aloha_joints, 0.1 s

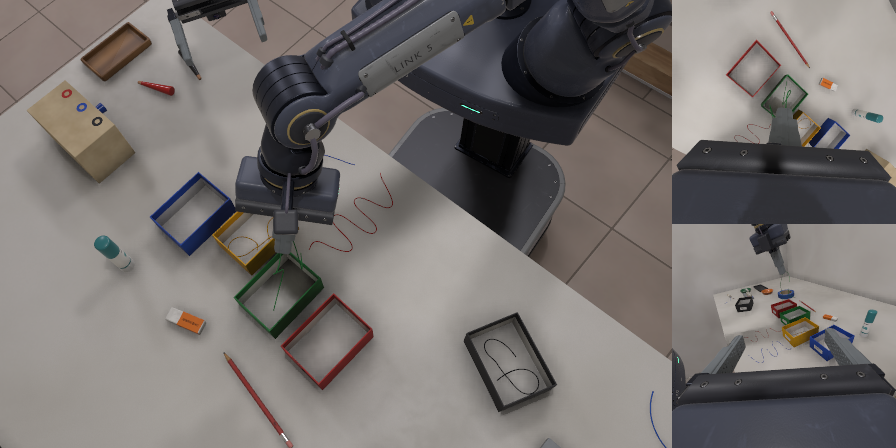R joints 48 17 -1 121 65 76 30, 391 -272 190, 57 80 -20, 81 -58 -2, 110. L joints -31 44 -9 69 -21 59 62, 604 26 212, 32 -2 -95, 49 -85 19, 0. Torso joints 530. Camera 764 310 886, -29 -33 -90, -60 80 -10
[-0.534, 0.768, -0.159, 1.202, -0.362, 1.031, 1.085, 0.00, 0.829, 0.298, -0.025, 2.116, 1.135, 1.321, 0.531, 1.00, 0.530]

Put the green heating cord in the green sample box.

[-0.539, 0.833, -0.141, 1.103, -0.362, 1.061, 1.044, 0.00, 0.829, 0.298, -0.025, 2.116, 1.135, 1.322, 0.531, 1.00, 0.530]
